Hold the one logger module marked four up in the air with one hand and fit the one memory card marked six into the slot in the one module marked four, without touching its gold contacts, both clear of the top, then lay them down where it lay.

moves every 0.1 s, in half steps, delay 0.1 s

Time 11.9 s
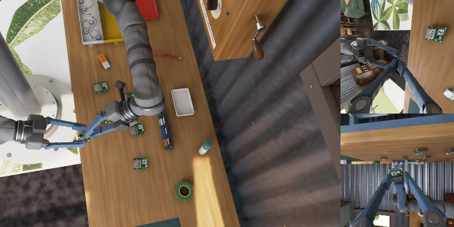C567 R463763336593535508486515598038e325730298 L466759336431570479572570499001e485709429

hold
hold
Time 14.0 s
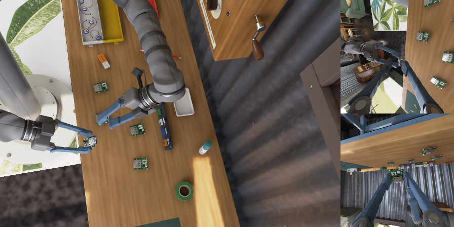C567 R468766329587549495502507600038e337730298 L481746344432570479572570499030e490700433

R537524455515536533500 L517486511
R534524454515536533500
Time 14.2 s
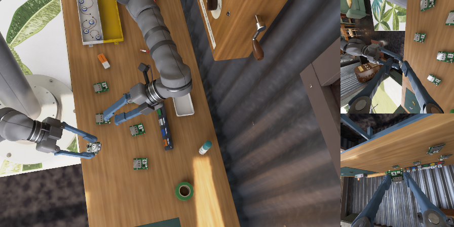C567 R471768326583555490510503599038e340730298 L483744345431570479572570499030e490699434

R534522454515536533500
R534524454515536533500
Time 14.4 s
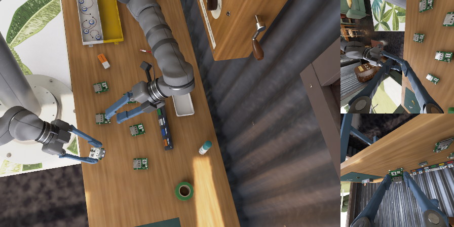C567 R474770322576563485520500598038e347730300 L484744346432570479572570499030e491698434

R534524457514536534500e593482520 L500500500
R534522457513536532500
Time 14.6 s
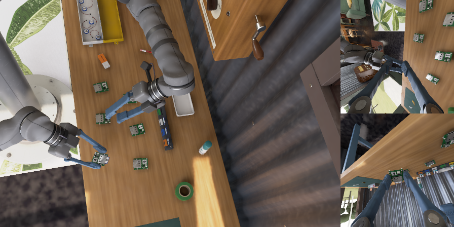C567 R477772318568571480530498595038e354729301 L484744346432570479572570499030e491698434

R534522457514534531500
R533522460514534531500
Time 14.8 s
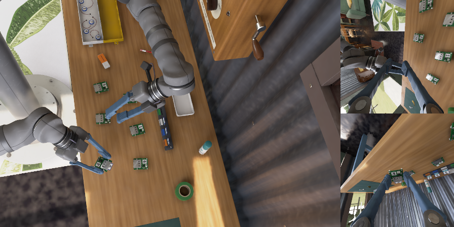C567 R480774314559578477540497592038e362727303 L484744346432570479572570499030e491698434

R528524464513530529500
R522526472511526524500
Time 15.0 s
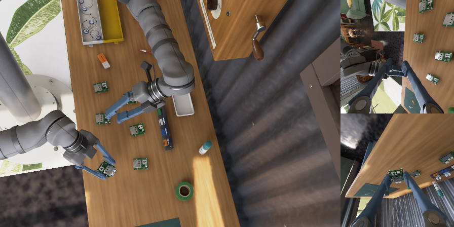C567 R482776310549584475549497587038e370726306 L484744346432570480572570499030e491698434

R515530481507520517500
R508534489504514512500
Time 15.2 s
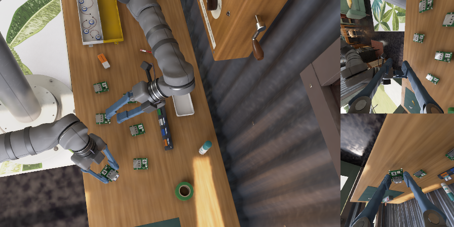C567 R485779307538589474558499582038e379723310 L484744346432570480572570499030e491698434

R503534496504510507500
R499530498503506505500
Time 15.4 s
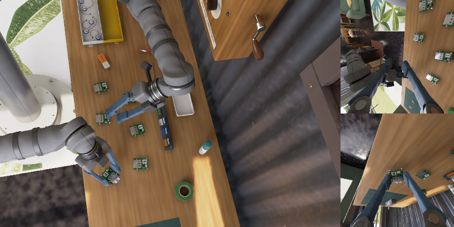C567 R486781307535590474561499580038e380723311 L484744346432570480572570499030e491698434

R499526498
R500520500501502502500
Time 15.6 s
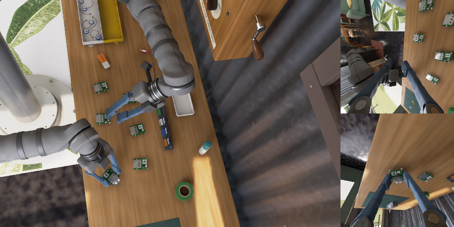C567 R486784306533591474562500578038e381724312 L484744346432570479572570499030e491698434

hold
R500506500
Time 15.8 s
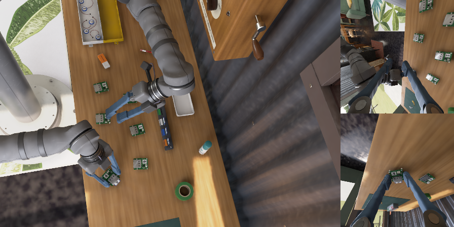C567 R486786306532591474563500578038e382724313 L484744346432570479572570499030e491698434

hold
R500502500
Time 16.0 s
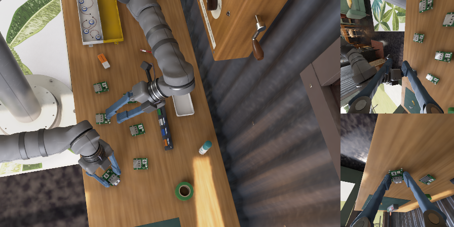C567 R486786306532591474563500578038e382724313 L484744346432570479572570499030e491698434

hold
hold
R500502500500500500516
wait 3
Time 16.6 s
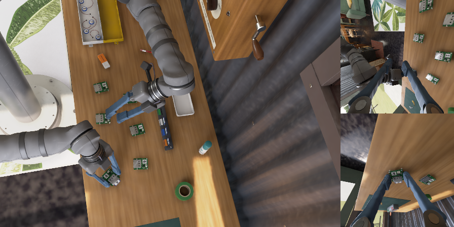C567 R486786306532591474563500578038e382724313 L484744346431570479572570499030e491698434

hold
hold
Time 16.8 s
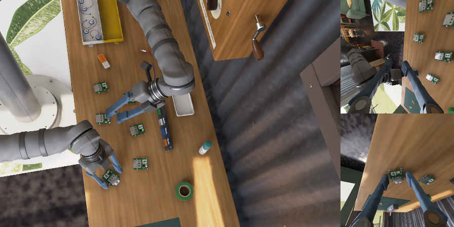C567 R486786307532591474563500578054e382724313 L484744346431570479572570499030e491698434

R499498498
R499488498
R499472498500500500526
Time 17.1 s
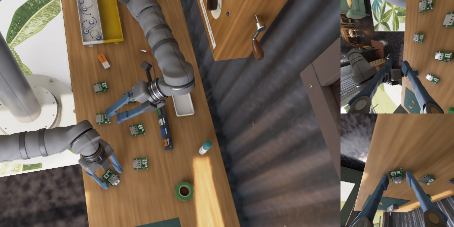C567 R486786307532591474563500578054e382724313 L484744346432570479572570499030e491698434

R498450501
R488428499
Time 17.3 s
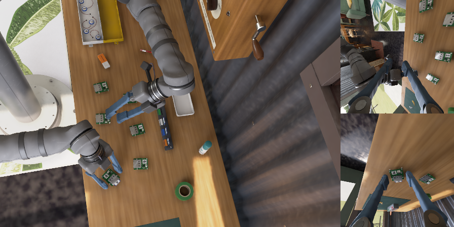C567 R485785306532591474563500578054e382724313 L484744346431570479572570499030e491698434

R473410501e483472464
R459402499
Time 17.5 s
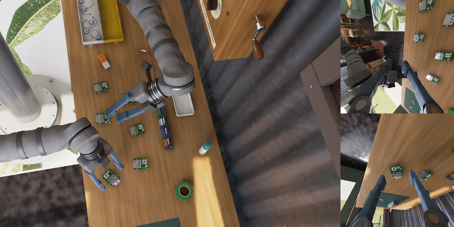C567 R485779306532591474563500578079e382722311 L484744346431570479572570499030e491698434

R450402500
R452414499
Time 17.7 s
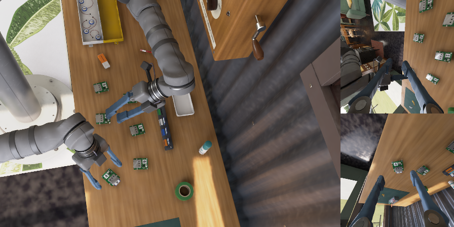C567 R482771307532591474563500578080e379720308 L484744346431570479572570499030e491698434

R461436499
R474460498
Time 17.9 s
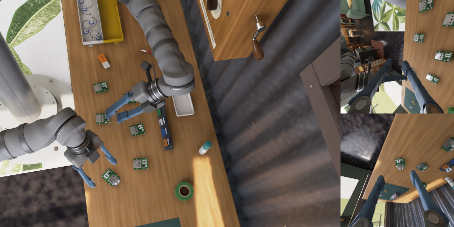C567 R477763307532591474563500578080e376718304 L484744346431570479572570499030e491698434

R488480499
R496492500
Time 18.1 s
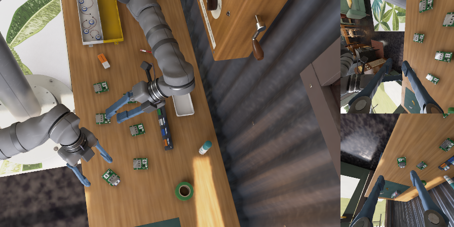C567 R475759306532591474563500578080e375716302 L484744346431570479572570499030e491698434

hold
hold
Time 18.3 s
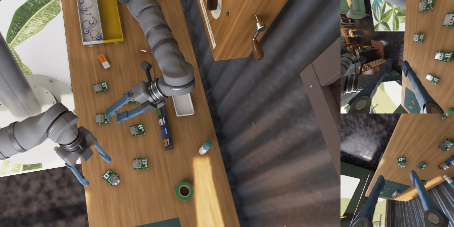C567 R474758306532591474563500578080e375716302 L484744346431570479572570499030e491698434

hold
hold
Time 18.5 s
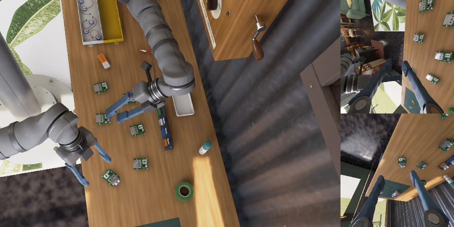C567 R474758306532591474563500578080e375716302 L484744346431570479572570499030e491698434

hold
hold
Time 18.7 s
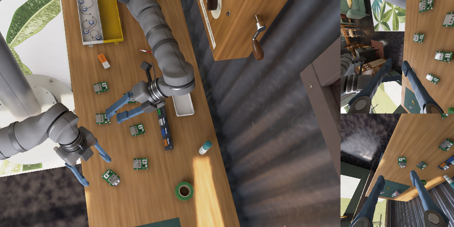C567 R474758306532591474563500578080e375716302 L484744346432570479572570499030e491698434

hold
hold
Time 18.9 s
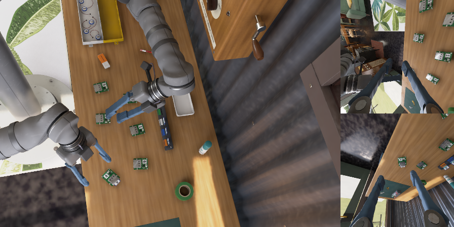C567 R474758306532591474563500578080e375716302 L484744346432570479572570499030e491698434

hold
hold
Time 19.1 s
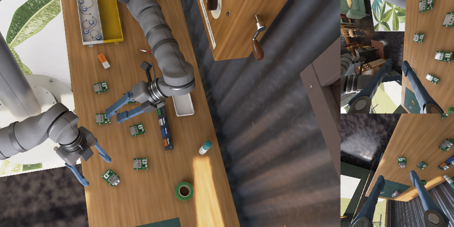C567 R474758306532591474563500578080e375716302 L484744346432570479572570499030e491698434

done
